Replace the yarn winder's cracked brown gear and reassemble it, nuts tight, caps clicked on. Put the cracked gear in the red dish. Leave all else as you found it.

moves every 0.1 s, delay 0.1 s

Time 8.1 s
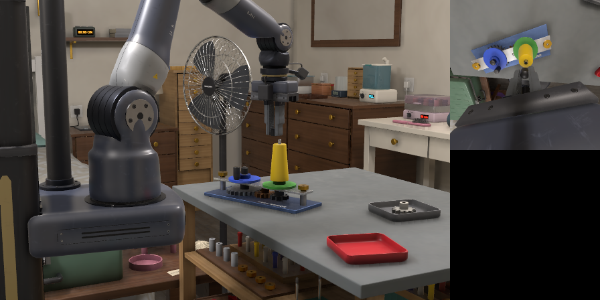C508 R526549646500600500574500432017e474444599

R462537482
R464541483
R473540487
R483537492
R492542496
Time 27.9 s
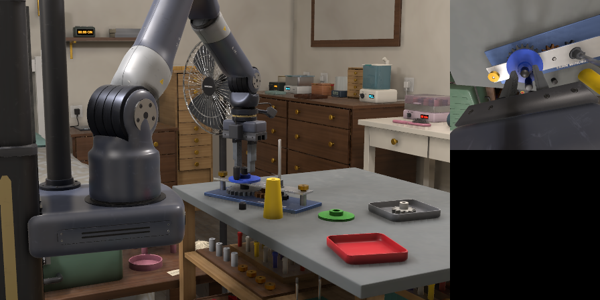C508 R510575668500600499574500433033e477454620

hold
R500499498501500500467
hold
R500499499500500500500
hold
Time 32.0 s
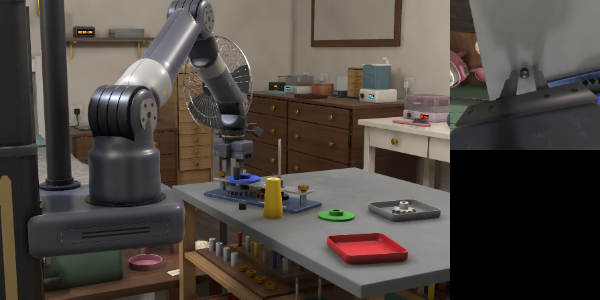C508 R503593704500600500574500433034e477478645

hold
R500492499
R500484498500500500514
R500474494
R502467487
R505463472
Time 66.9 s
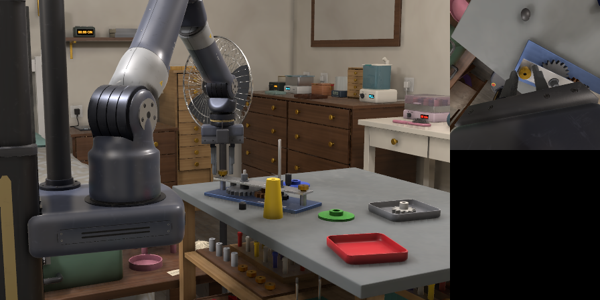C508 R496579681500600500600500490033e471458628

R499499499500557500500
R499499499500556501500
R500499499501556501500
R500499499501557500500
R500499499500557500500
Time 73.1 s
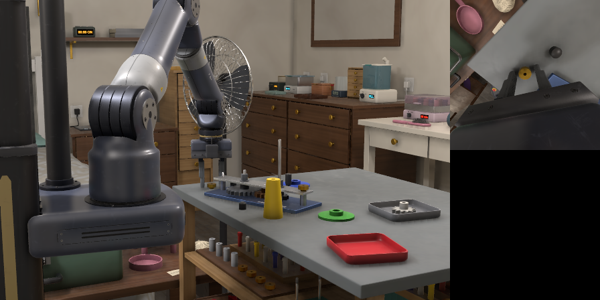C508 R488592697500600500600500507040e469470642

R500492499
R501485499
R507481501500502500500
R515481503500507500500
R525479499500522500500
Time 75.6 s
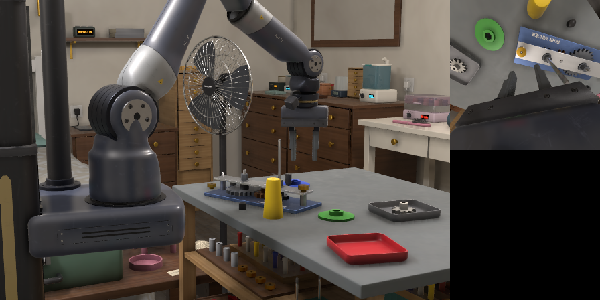C508 R545564641500600500403500525040e490453605

R497518488500506500500
R497519496
R498517499
R499509500
R500503499
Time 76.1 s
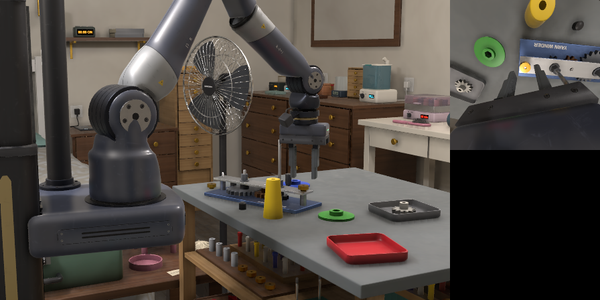C508 R544574636500600500406500535040e493454604

hold
hold
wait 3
R499507500
R498514500
R498515500
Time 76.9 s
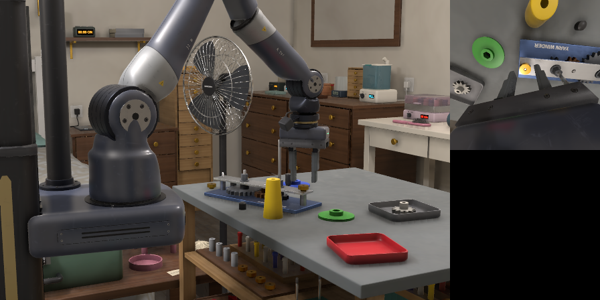C508 R544576636500600500406500534040e494455605

R499511499
hold
hold
R499499499500500500460
hold
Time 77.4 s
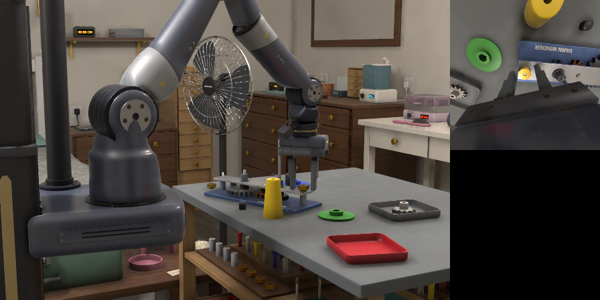C508 R544580636500600500406500534039e497458606

hold
hold
hold
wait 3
R499500500500477500500
R499499500499453500500
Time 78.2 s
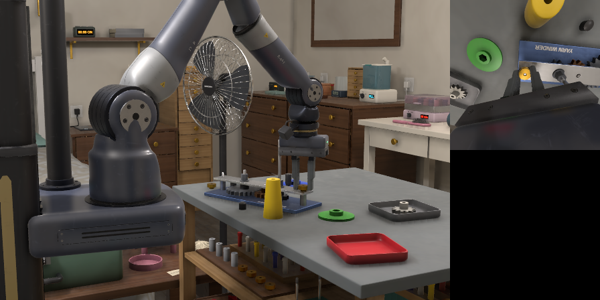C508 R544580636500600500406500534023e497458606

R499499500499445500500
R498499500500445500500
R498499500500444500500
R498499499500444500500
R498499499500444500500
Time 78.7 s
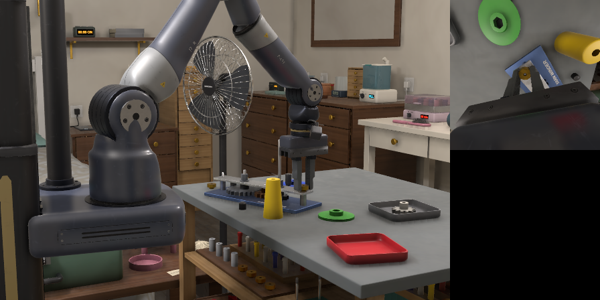C508 R544580636500600500418500443023e496458606

R498499499500444500500
R498499499499445500500
R498499499499445500500
R498499499500445500500
R498499499499445500500
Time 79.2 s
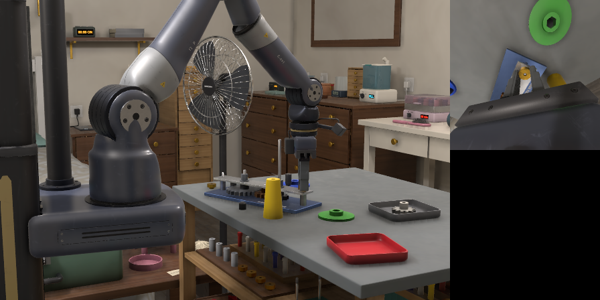C508 R544580636500600500508500400023e496458606

R498499498499445500500
R498499498499445500500
R498499498499443500500
R499499498499445500500
R499499498499444500500
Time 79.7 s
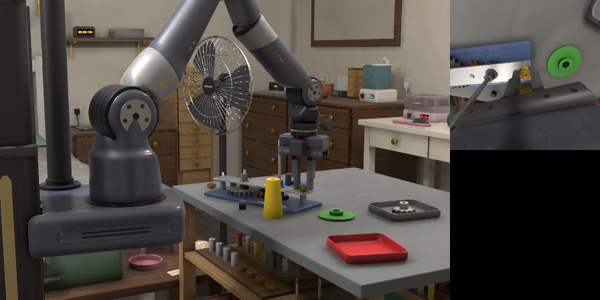C508 R544580636500600501590500456023e496458606

R499499498499444499500
R499499498499444499500
R499499498499444499500
R499499498499444499500
R499499498499444499500
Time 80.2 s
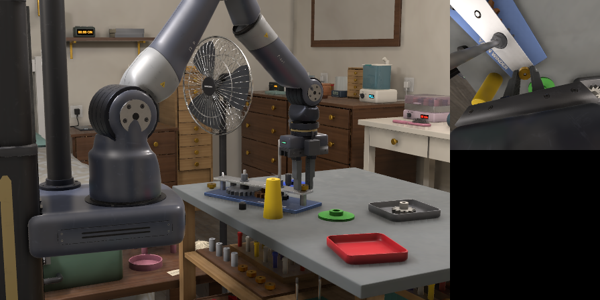C508 R544580636500600500583500556023e497458606

R500499499499445500500
R500499499499445500500
R500499499500444500500
R500499499500448500500
R500499499499468500500
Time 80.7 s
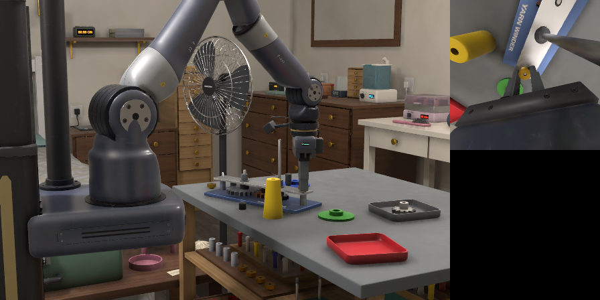C508 R544580636500600500494500600023e496458606

R500499499500489500500
R500499499500498499500
hold
hold
R500499499500500500510
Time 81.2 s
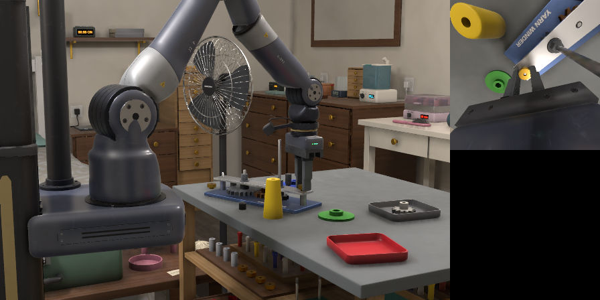C508 R544580636500600500465500594023e496458606

hold
hold
R499500499
R499500499500504499500
R499500499500524500500
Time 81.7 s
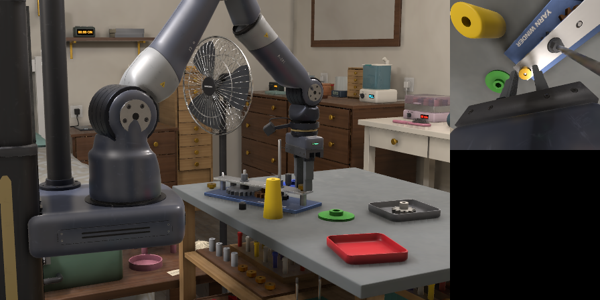C508 R544580636500600500466500594033e497458606

R499499500500545500500
R499499500500554500500
R499499499501555500500
R499499499501556500500
R499499499500556500500
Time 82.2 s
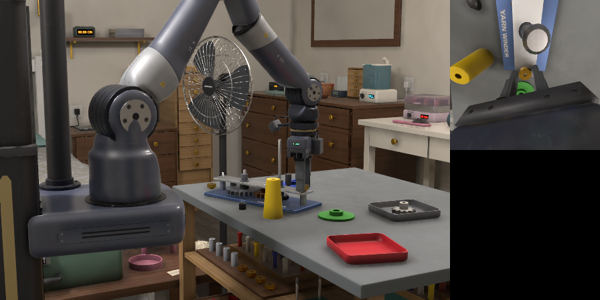C508 R544580636500600500550500587033e496458606

R500500499500556500500
R500500499500556500500
R499499499500556500500
R499499499501556500500
R500499499501556500500
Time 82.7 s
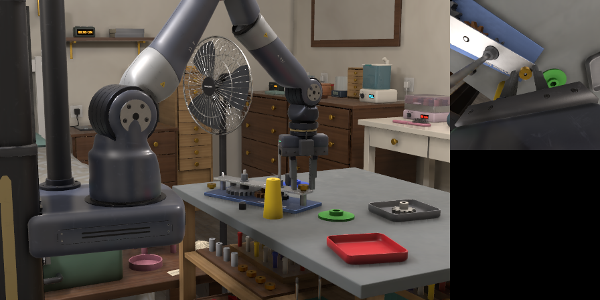C508 R544580636500600500600500499033e496458606

R500499499500556500500
R499500500500556500500
R499500500501556500500
R500499499501556500500
R500499499500556500500
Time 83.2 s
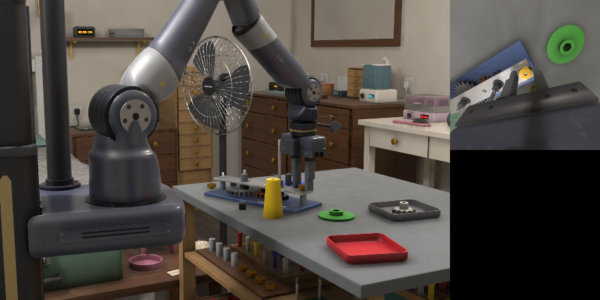C508 R544580636500600500549500413033e496458606

R499499499500556500500
R499500499501555500500
R500499499501557500500
R500499499500556500500
R499499499500556500500
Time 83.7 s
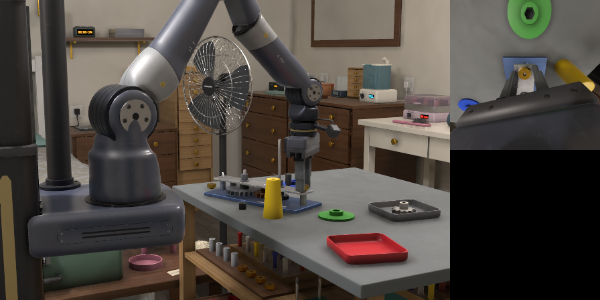C508 R544580636500600500447500415033e496458606

R499500500500556500500
R500499499501557500500
R500499499501556499500
R499499499500556499500
R499500500500552500467
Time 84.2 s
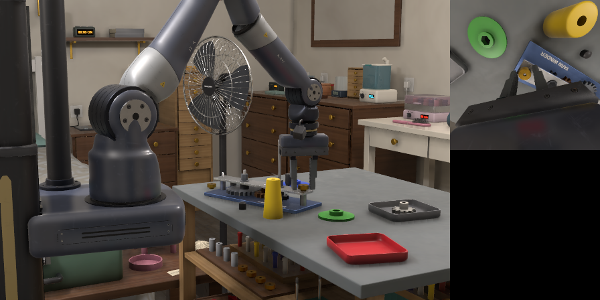C508 R544580636501600500400501504033e496457606

R500500499500533500500
R500499499
hold
R499499499500496500500
R499499499500476500500
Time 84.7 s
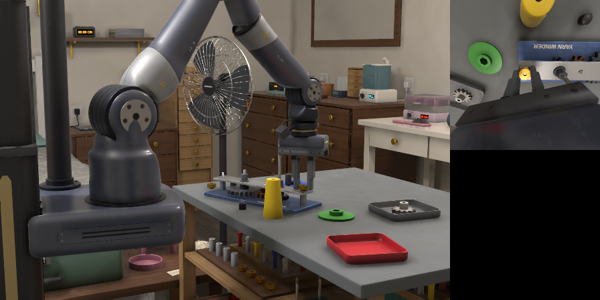C508 R544580636500600500409501542023e496458606

R499499499500455500500
R499499499500446500500
R499499499500445500500
R499499499499444500500
R499499499499445500500
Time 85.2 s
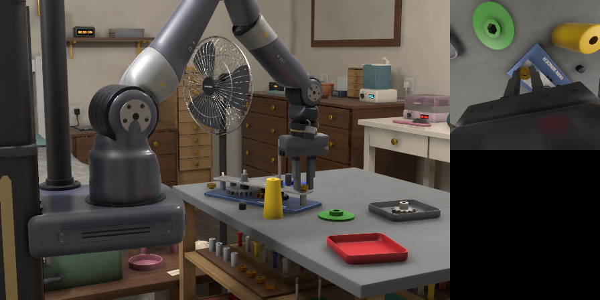C508 R544580636500600500409501458023e496458606

R499499499499443500500
R499499499499444500500
R499499499499445500500
R498499499499444500500
R498499499499444500500
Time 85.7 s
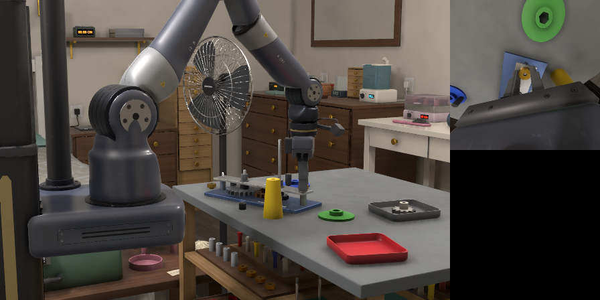C508 R544580636501600500492500400023e496458606

R498499499499444500500
R499499499499443500500
R499499499499444500500
R499499499499444500500
R499499499499444499500
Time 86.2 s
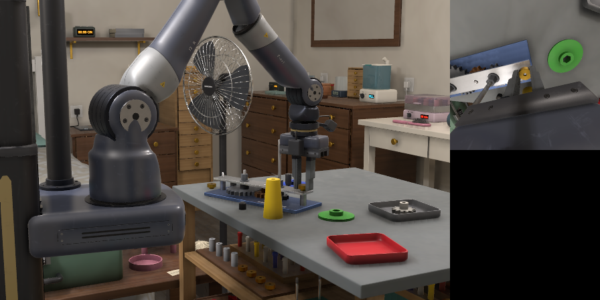C508 R544580636500600501583501444023e496458606

R499499499499444499500
R499499499499444499500
R499499499499444499500
R499499499499443499500
R499499499499444499500
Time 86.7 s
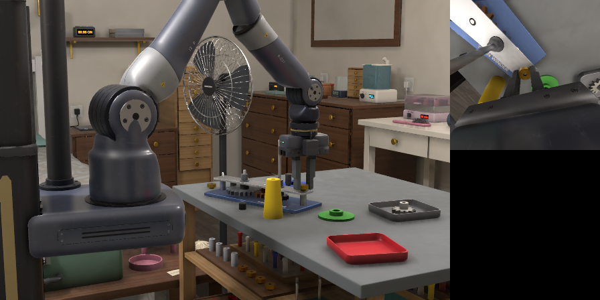C508 R544580636500600500589500545023e496458606

R499499499500444500500
R499499499500445500500
R499499499500444500500
R499499499499444500500
R499499499499448500500
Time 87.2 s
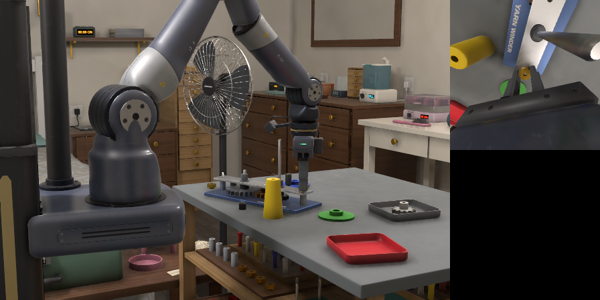C508 R544580636500600500505500600023e496458606

R499499499500467500500
R499499499500488500500
hold
hold
R499499499500500500510
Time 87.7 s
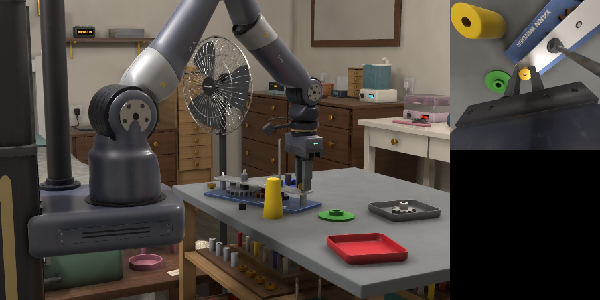C508 R544580636500600500465500594023e496458606

hold
hold
hold
R499499499500504500500
R499499499500524500500
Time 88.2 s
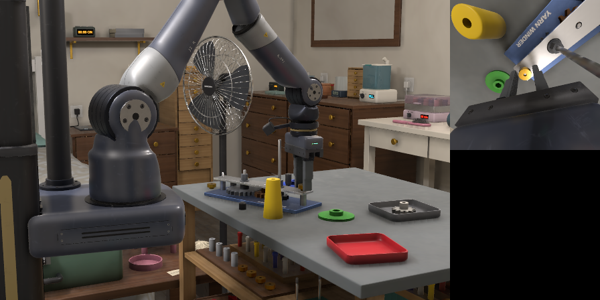C508 R544580636500600500466500594033e496457606

R499499500500545500500
R500500500500554500500
R500500499500555500500
R500499499500556500500
R499499499500556499500
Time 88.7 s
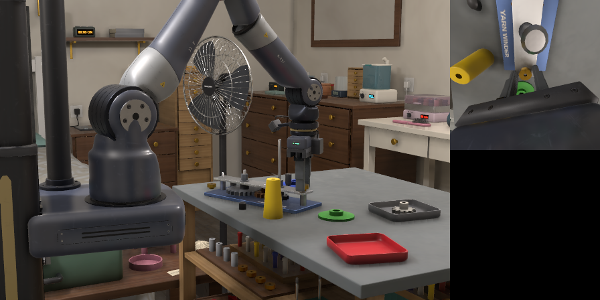C508 R544580636500600500550500587033e496458606

R499499499500556499500
R500499499501555500500
R500499499501556500500
R500500499501556500500
R499500500500555500500
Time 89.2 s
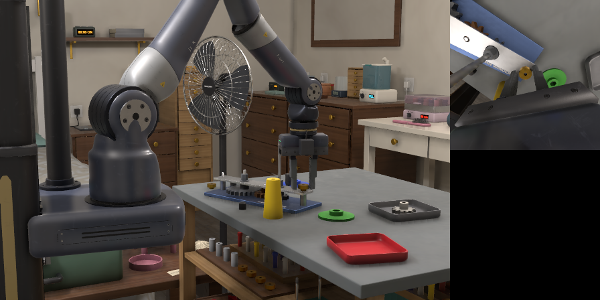C508 R544580636500600500600500500033e496457606

R499499499500556500500
R499499499501556500500
R500499499501556500500
R500500499500556500500
R500500499500556500500
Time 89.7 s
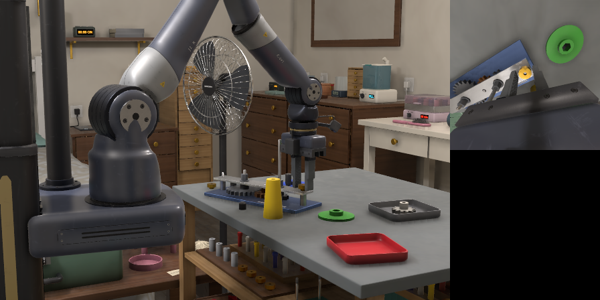C508 R544580636500600500548500412033e496457606

R499499500501556500500
R499499499501556500500
R500499499500556500500
R500499499500556500500
R499499500501555500500
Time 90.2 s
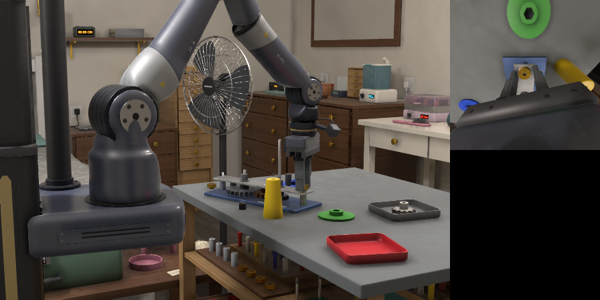C508 R544580636500600499447500415033e496458606

R499500499501556499500
R500500499500555500500
R500499499500556500500
R500499499501557500500
R499499499501553500467
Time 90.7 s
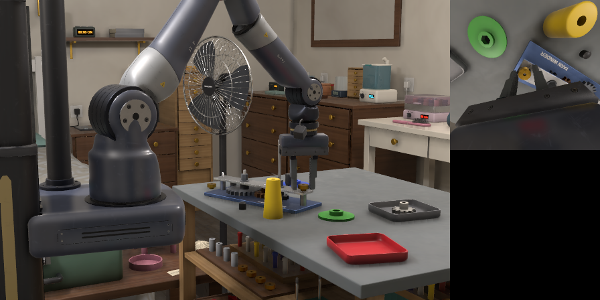C508 R544580636500600500400500504033e496458606

R499499499500532500500
hold
hold
R499499500500496500500
R499499500500476500500
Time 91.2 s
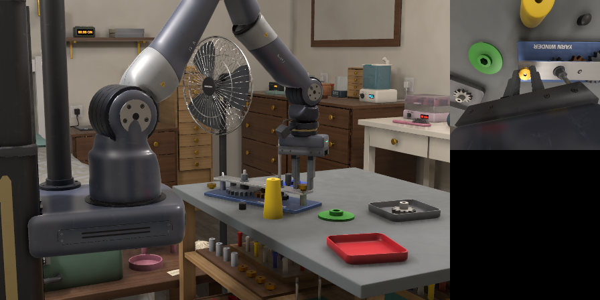C508 R544580636500600500409500542023e496457606

R499499500500455500500
R499499500500445500500
R499499500500443500500
R498499500499444500500
R498499500499443500500
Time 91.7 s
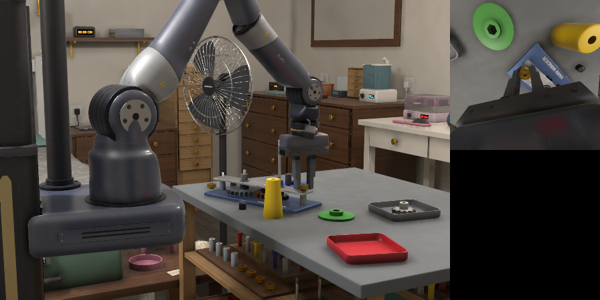C508 R544580636500600500409500459023e496457606

R498499500500442500500
R498499500500443500500
R498499500500443500500
R498499499499444500500
R498499499499442500500
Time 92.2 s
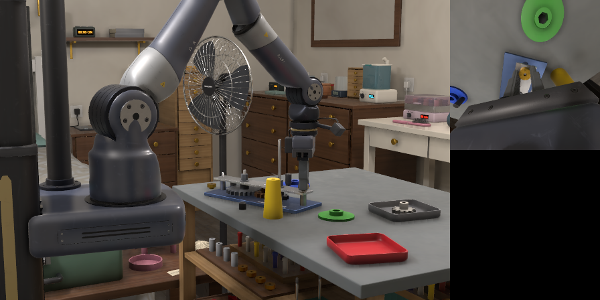C508 R544580636500600500491500400023e496457606

R498499499499443500500
R498499499499443500500
R498499499499442500500
R498499499499442500500
R498499499499443500500
